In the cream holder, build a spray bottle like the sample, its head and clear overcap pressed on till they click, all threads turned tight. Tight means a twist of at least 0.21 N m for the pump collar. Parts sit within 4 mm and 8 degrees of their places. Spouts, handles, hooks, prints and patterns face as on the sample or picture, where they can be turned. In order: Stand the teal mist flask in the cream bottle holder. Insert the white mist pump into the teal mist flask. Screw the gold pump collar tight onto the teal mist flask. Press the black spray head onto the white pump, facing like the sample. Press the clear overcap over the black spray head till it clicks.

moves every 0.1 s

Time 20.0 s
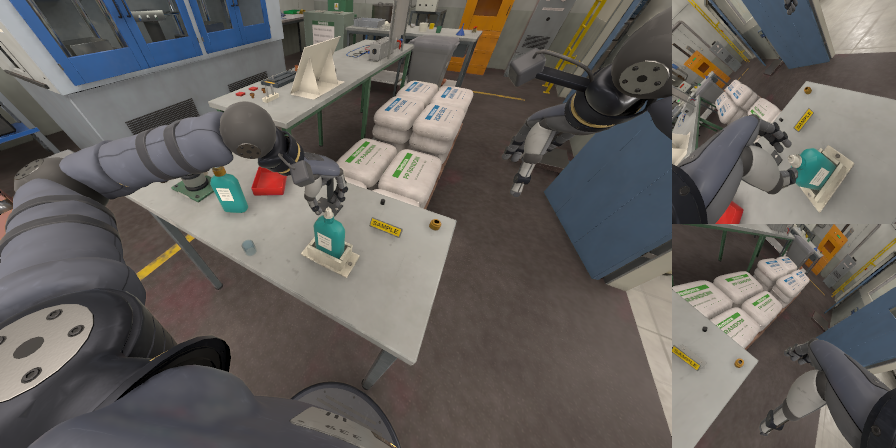C549 R582560329499600501540499592096t515488623i521606624m504606625r487607622l472604602e620549253 L497583336505600501422504438034t515478624i524429626m506428625r490459565l478460558e396556316

R497496459502496502500 L526473508499487501500m500491500l501500501
R497498453502495502500 L540483513499486501500r500501501
R496500451502494502500 L549496517500486501500l500501501
R496502451501494502500 L552505518500486501500l500501501
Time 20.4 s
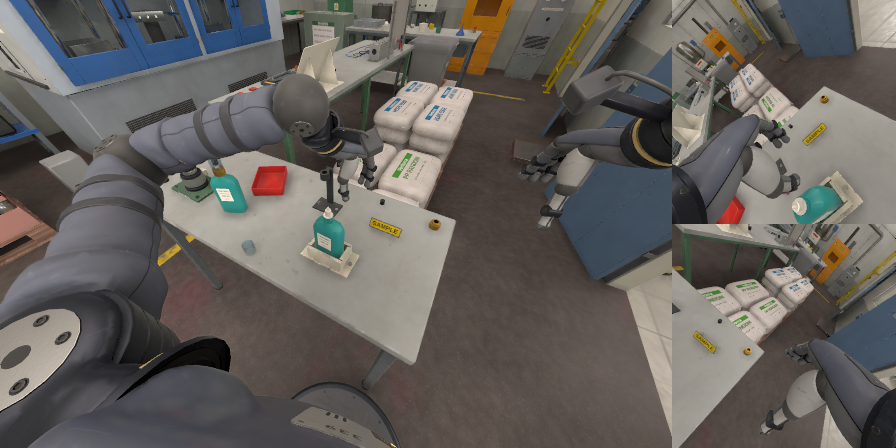C549 R579559309497600505533496594096t515488623i521606624m504606625r487607622l472604602e627551241 L514578342503600500436502423049t515485624i524421626m506421625r490460566l479461559e416554329

R495502454501495502500 L552510518500486500500
R495502460501495502500 L551516517500486500500
R496503467501496502500 L549521517500486500500
R498503477 L547526517500486500500e552504506
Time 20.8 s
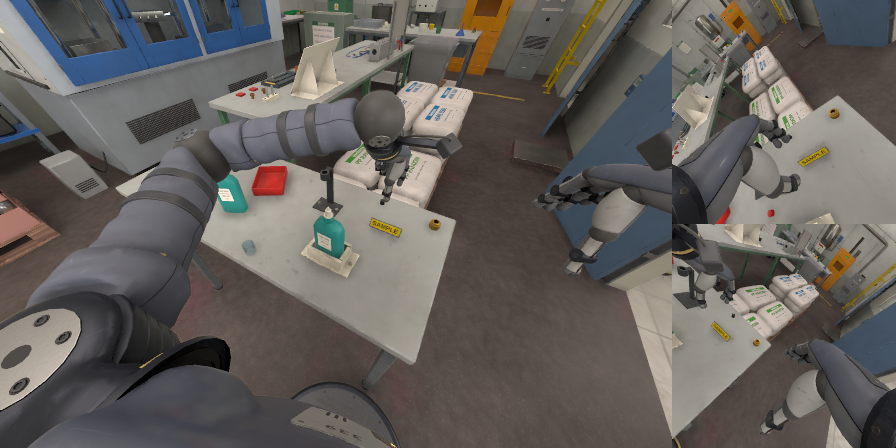C548 R578560293494600507527495596096t515488623i521606624m504606625r487607622l472604602e632553227 L536585349503600500453501412050t515486624i524421626m506421625r490460566l479461560e442555336

R499502486500498501500 L545530516500486500500e550507502
R499500492 L543533516500487501500
R499499496 L541536515500487501500
R499500498 L540538514500487500500
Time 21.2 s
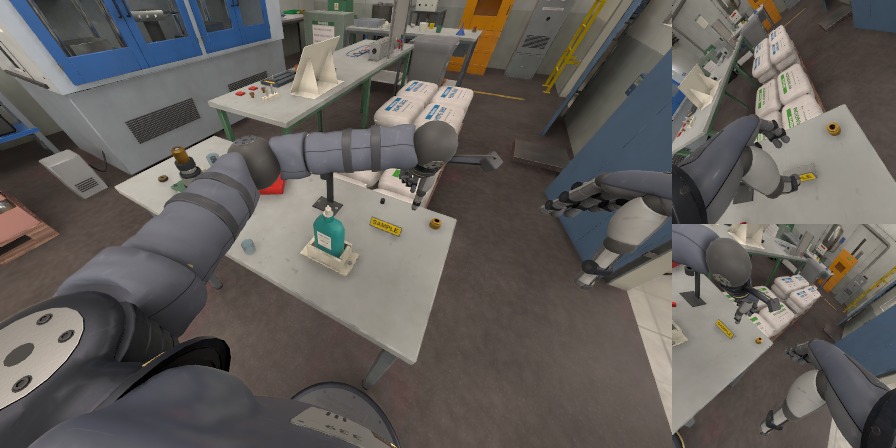C549 R577559290493600507526495596096t515488623i521606624m504606625r487607622l472604602e633552224 L555598355501600500472500404050t515486624i524421626m506421625r490460566l479461560e464558335

L540539514500487500500
L539538514500487500500
L537536513501487500500
L533533512501489500500e546508477
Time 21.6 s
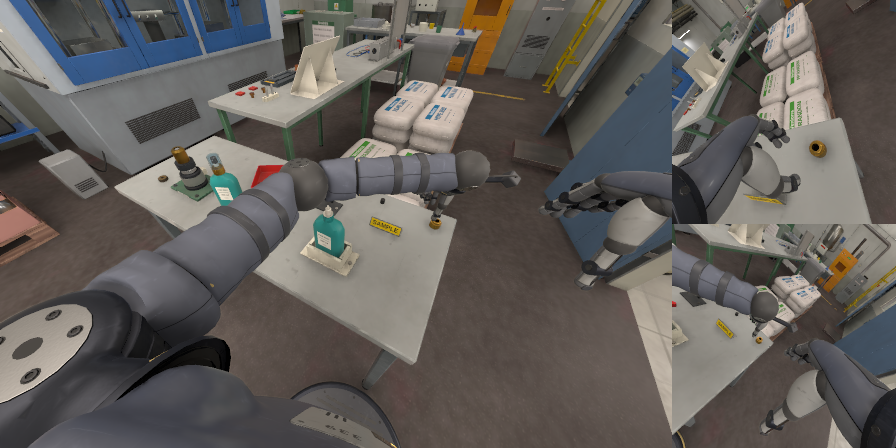C549 R577560290493600507526495597096t515488623i521606624m504606625r487607622l472604602e633552224 L571613360500600500491500400050t515486624i524421626m506421625r490460566l479461560e485565327

L527528510500491500500
L519520508500494500500
L512514505501496500500
L507508504501497500500
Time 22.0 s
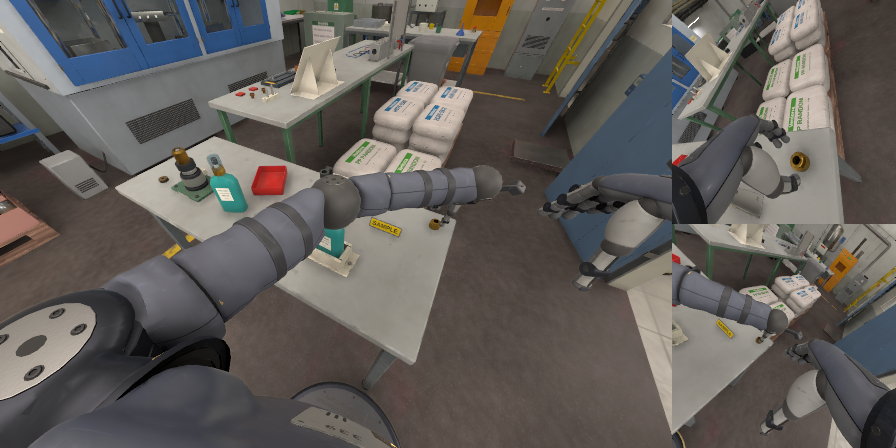C549 R577560290493600507526495597096t515488623i521606624m504606625r487607622l472604602e633553223 L579621363500600500500500400050t515486624i524421626m506421625r490460566l479461560e499567318

L504505502
hold
hold
hold
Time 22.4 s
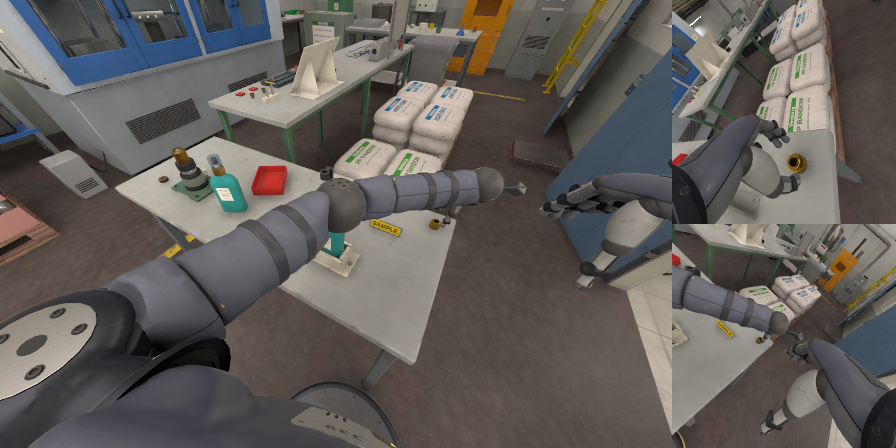C549 R577560290493600507526495597096t515488623i521606624m504606625r487607622l472604602e633553223 L580622363500600500501500400050t515486624i524421626m506421625r490460566l479461560e502567316

hold
L499507499
L499513498
L499517498
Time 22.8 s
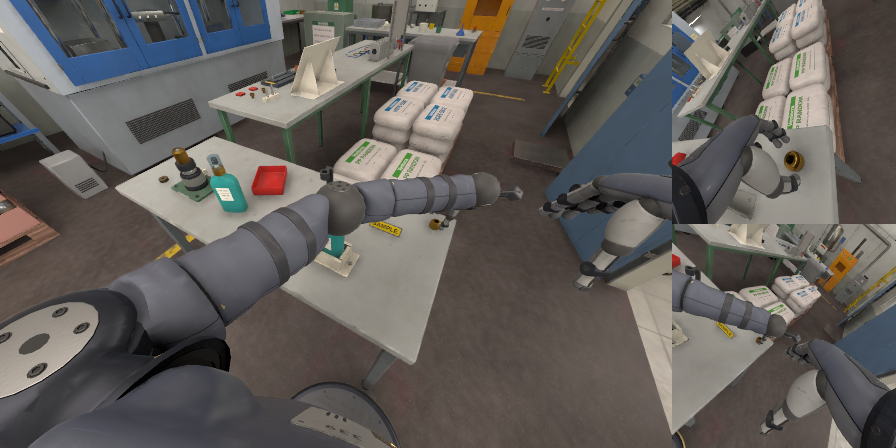C549 R577560290493600507526495597096t515488623i521606624m504606625r487607622l472604602e633553223 L580625363500600500501500400050t515486624i524421626m506421625r490460566l479461560e501569316

L500517499t500496500i500504500m500504500
L500514500t501489499i499506499m500505499r500500499l500500499
L500509500t500497500i500503500m500503500r500499500l501500500
L499505500t500488498i499507499m500506499r500500499l500500499
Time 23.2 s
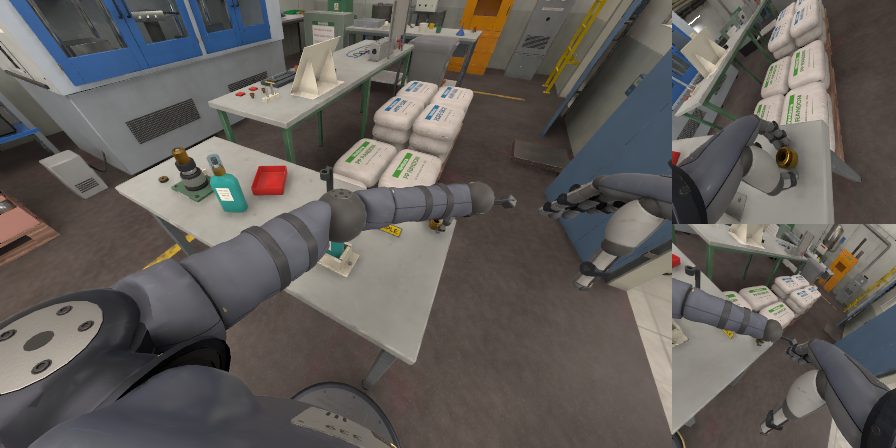C549 R577560290493600507526495597096t515488623i521606624m504606625r487607622l472604602e633553223 L580631363500600500501500400039t516479624i523426625m506425625r490460566l479461559e502572315

Lt499503500i500499500m500500501r500500501l500500501
hold
L500501500t500500501i501503501m500503501
Lt500493500i500510500
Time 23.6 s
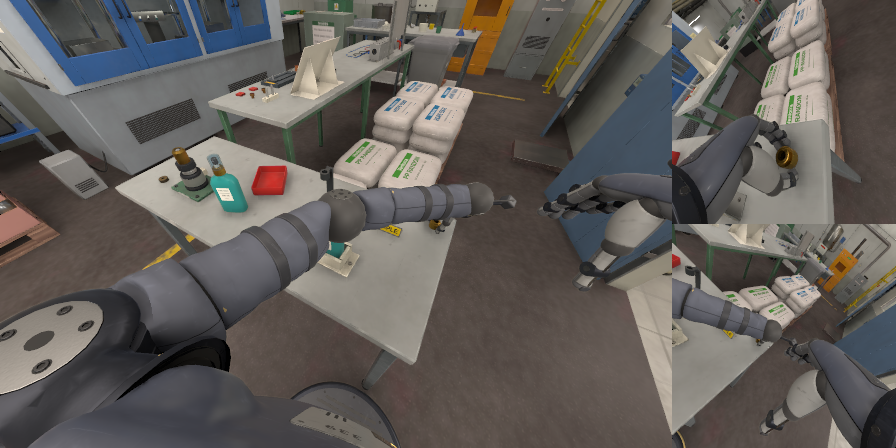C549 R577560290493600507526495597096t515488623i521606624m504606625r487607622l472604602e633553224 L580631363500600501501501400035t515478624i524428626m506428626r490460567l478461560e502572315

Lt500491500i500507500m500505500
Lt500496501i500506500m500506500
Lt500502500i500501500
Lt501493498i499505498m500504498r500500499l501500499
Lt502475492i498513496m500511495r500500497l501500497
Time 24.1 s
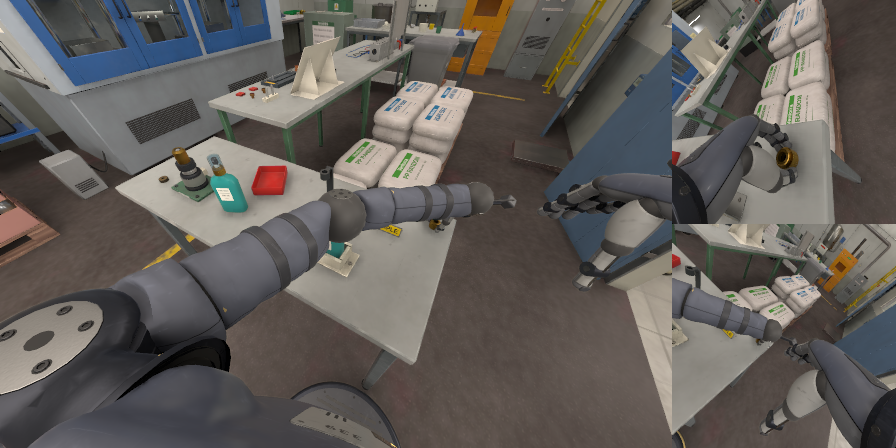C549 R577560290493600507526495597096t515488623i521606624m504606625r487607622l472604602e633553223 L580631363500600500501500400027t515475624i524434625m506433626r490460566l479461560e502572315

Lt505460482i497519493m500516492
Lt506456479i497521492m499519491r500500497l501500497
Lt506457479i497522492m499520491r500500497l501500497
Lr500500497
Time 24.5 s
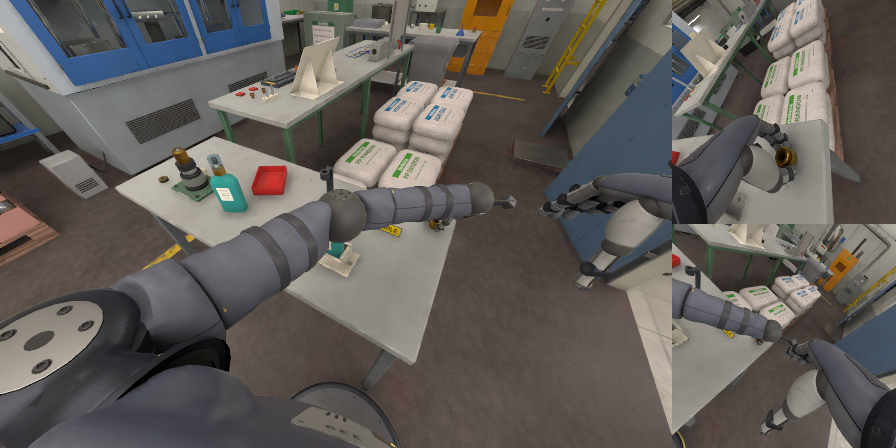C549 R577560290493600507526495597096t515488623i521606624m504606625r487607622l472604602e633553224 L580631362500600500500500400023t515472624i523434625m505433625r490460562l479461556e502572315

Lt505460481m500519491r500500497l500500498
Lt504464484i497519493m500517492r500500497l500500498
L500499500t504469487i498516494m500515494l500500498
L499492500500499500500t503471489i498515495m500514495r500499497l500499498
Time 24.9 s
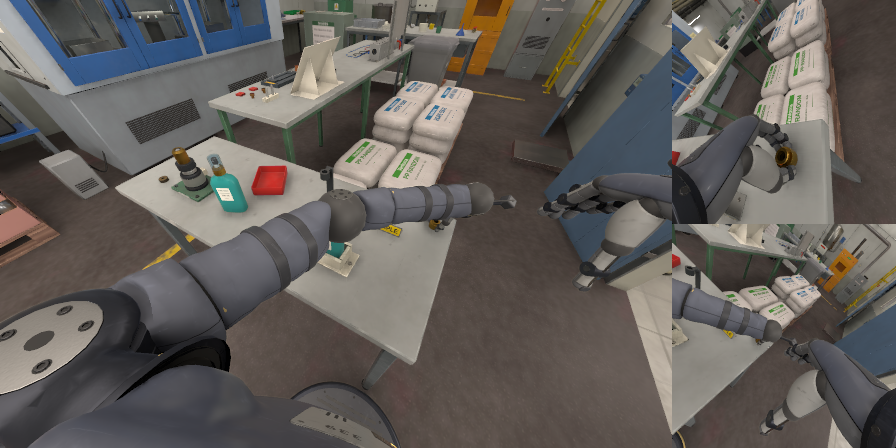C549 R577560290493600507526495597096t515488623i521606624m504606625r487607622l472604602e633553223 L580631362500600500501500400023t515472624i524435625m506433625r490460559l479461553e502572315

L496481499t503473490i498514496m500513495
L486471496500498500500t503474491m500512495l500499499
L475465492500497500500t503475491i497513496r499499499l500499499e470485524
L467463489500496500500t503476492l500499499
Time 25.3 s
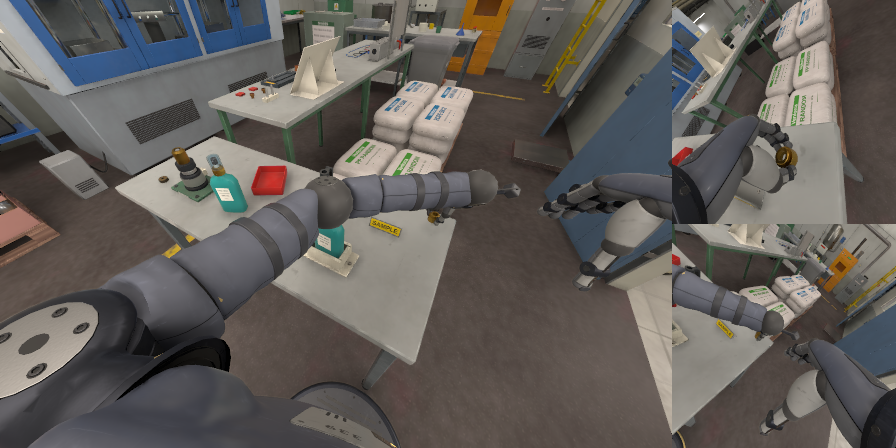C549 R577560290493600507526495597096t515488623i521606624m504606625r487607622l472604602e633553223 L575622361500600501503501400024t515472624i525434625m506433625r490459557l479460552e494568322

L463462487499496500500m500511496r500499499l500499499
L462462487499496500500r500498499
L461462487499496500500t502474491m500512496l500499500
L461462487499497501500t503473490i498515495m500513495e467477514
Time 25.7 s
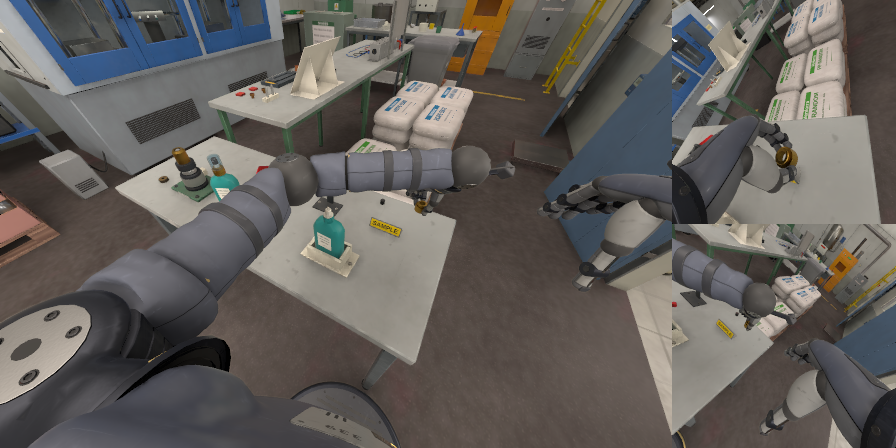C549 R577560290493600507526495597096t515488623i521606624m504606625r487607622l472604602e633553223 L560606356501600501509501400024t515473624i524434625m506433625r490458556l478459551e479563330

L461462487500497501500t503471489e469468512
Re500499500 L460464486500496501500m500514494e467462509
L459466485499496501500t503471489i497515495e465458506
L456470484499496501500e462454502
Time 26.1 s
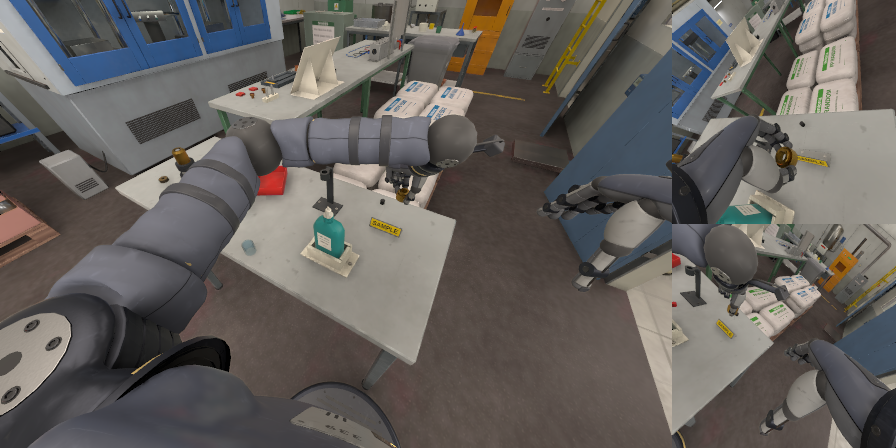C549 R577561290493600507526495597096t515488623i521606624m504606625r487607622l472604602e633553223 L541589350500600501515501401024t515472624i524434625m506433625r490457556l478458551e464548335

L453475484499496501500e459455498
L451480483499496500500e457457493
L450485483499496500500t503470489i497516495e456460489
L450492483499496501500e456465486
